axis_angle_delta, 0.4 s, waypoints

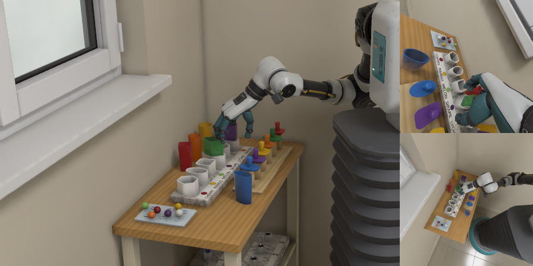R 375 -347 137, 5 -25 -97, 98 21 0, 63, tips 15 8 125, 24 86 126, 6 86 126, -10 40 66, -22 39 60. Base. Camera 576 1447 809, -5 -94 -34, -100 7 -5

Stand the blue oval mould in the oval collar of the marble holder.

position: 0.1 13.0 -0.5; rotation: 0.39 0.17 0.91 28.6; thumb: 0.0 0.0 0.0; index: 0.0 0.1 0.0; middle: 0.0 0.1 0.0; ring: 0.0 0.0 -0.1; little: 0.1 0.0 -0.1
base: 0.0 0.0 0.0
